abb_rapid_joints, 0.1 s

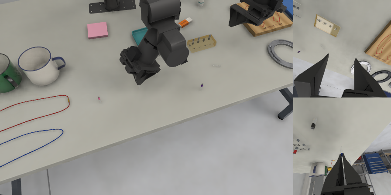R joints 15 41 62 73 125 84, 516 -238 65, 20 -54 -82, 94 35 -1, 5. L joints 27 23 75 79 91 53, 366 108 128, 6 0 -100, -44 90 -3, 75. Camera 895 -267 607, -51 6 -86, 15 99 -1
T_ROB_R: MoveAbsJ [15.4,41.4,62.4,73.0,125.0,83.7], vmax, fine, tool0;
T_ROB_R: g_MoveTo 4.6;
T_ROB_L: MoveAbsJ [27.2,22.6,75.4,78.8,91.4,53.5], vmax, fine, tool0;
T_ROB_L: g_MoveTo 75.0;

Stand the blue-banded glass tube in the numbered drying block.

T_ROB_R: MoveAbsJ [16.4,34.5,68.1,69.5,124.4,76.4], vmax, fine, tool0;
T_ROB_R: g_MoveTo 2.2;
